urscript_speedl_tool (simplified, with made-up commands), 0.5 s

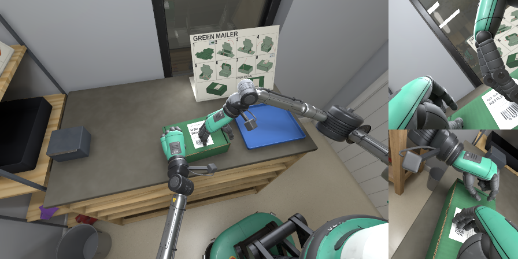R 93 583 336, 18 98 -7, -98 17 -13, 85, tips 15 -4 125, 21 98 125, 5 93 126, -12 98 122, -27 96 106. L -63 582 356, -14 71 69, 16 71 -69, 6, tips 15 -32 124, 15 -62 126, 6 -44 74, -10 -40 66, -21 -39 60. Base. Camera 679, 1 84 55, 100 -1 0

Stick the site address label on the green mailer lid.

right: speedl(in_tool([0.010, 0.048, -0.008, 0.00, 0.00, 0.00]), a=5)
right: rq_move(19)
right: set_thumb([0.000, 0.000, 0.000])
right: set_index([0.000, 0.000, 0.000])
right: set_middle([-0.001, 0.008, -0.001])
right: set_ring([0.000, 0.000, 0.000])
right: set_little([0.000, 0.000, 0.000])
left: speedl(in_tool([0.000, 0.000, 0.000, 0.00, 0.00, 0.00]), a=5)
left: rq_move(205)
left: set_thumb([0.000, 0.003, 0.000])
left: set_index([0.000, 0.000, 0.000])
left: set_middle([0.000, 0.000, 0.000])
left: set_ring([0.000, 0.000, 0.000])
left: set_little([0.000, 0.000, 0.000])
set_base([0.000, 0.000, 0.000])
